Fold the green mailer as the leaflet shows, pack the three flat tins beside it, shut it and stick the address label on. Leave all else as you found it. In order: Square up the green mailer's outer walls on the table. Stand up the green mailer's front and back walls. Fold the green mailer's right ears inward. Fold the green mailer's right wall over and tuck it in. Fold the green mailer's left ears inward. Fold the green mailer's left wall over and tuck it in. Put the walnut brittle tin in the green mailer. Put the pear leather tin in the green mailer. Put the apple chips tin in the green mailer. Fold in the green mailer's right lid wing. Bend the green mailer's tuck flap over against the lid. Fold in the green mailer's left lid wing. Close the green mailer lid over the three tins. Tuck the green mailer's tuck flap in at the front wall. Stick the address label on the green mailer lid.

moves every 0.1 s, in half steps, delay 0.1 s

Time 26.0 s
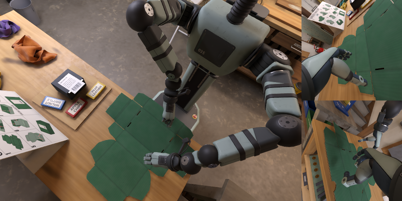C563 R535678311500600498500498400029t513511590i513567591m505537562r491534556e495582368 L527676266505599510600495501081t513510603i518411604m503411605r489410602e609595279

R469554478510488499500 L542472462532446492500
R490558494 L536480464540452496500
R502562502 L530488467546456498500
R502562502 L524492469548458500500
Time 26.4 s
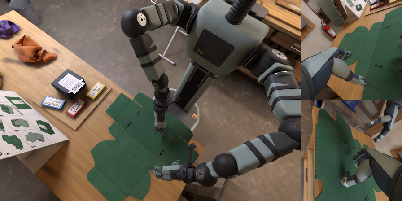C563 R531690308500600502506502400029t513511590i513567591m505537562r491534556e494591366 L534672259501592538593485534081t513510603i518411604m503411605r489410602e616596278

R500554502 L519496471550460501500
R500544504 L521498471552460501500
R500534504 L521498471550460503500
R502528504 L521496473550460503500
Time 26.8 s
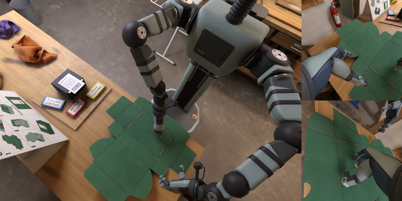C563 R531700307500600502505502400029t513511590i513567591m505537562r491534556e495597364 L538671254487575565582471550081t513510603i518411604m503411605r489410602e617601277

R502516504 L519498475550460503500
Rt501500500i500501501 L515502475550458503500
R500516504 L507510474550458503500
Ri500501502 L499514478548458502500
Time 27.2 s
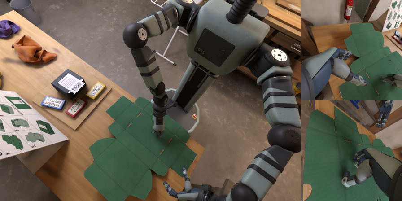C563 R531701307500600501505501400028t512511590i513567590m505537562r491534556e495599363 L541670248460543581564450558081t513510603i518411604m503411605r489410602e618612277

L491518484546456502500
L485520485546454502500
Rt502500500 L481522487546454502500
Ri499502502 L476524491546454502500
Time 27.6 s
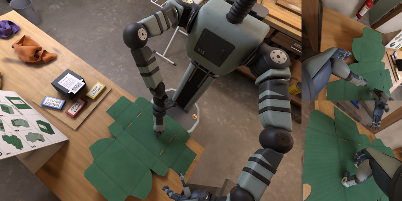C563 R531701307500600501505501400028t512511590i513567590m505537562r491534556e495599363 L538673244437518575548433556081t513510603i518411604m503411605r489410602e618619278

L472524491546454502500
Ri499502503 L472524491544452502500
L472524493544452502500
Ri499503503 L474524493546454502500
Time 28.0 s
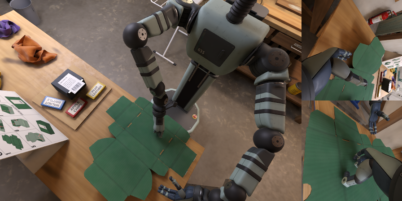C563 R531701307500600501505501400028t512511590i513567591m505537562r491534556e495599364 L532677241415495552532416545081t513510603i518411604m503411605r489410602e621629280

L470524494546454502500e501552520
Rt502500501 L470522494544456502500
Ri499504503 L482514497528470501500
L494502498510488501500
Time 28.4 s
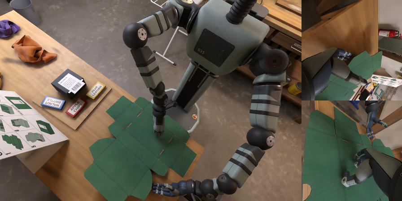C563 R531701307500600501505501400028t513511591i513566591m505537562r491534556e495599364 L526682239403482519522405524081t513510603i518411604m503411605r489410602e623639284

Ri499504503 L500500500
Ri499505503
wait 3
Rt502499500i499506503 L498500502
hold
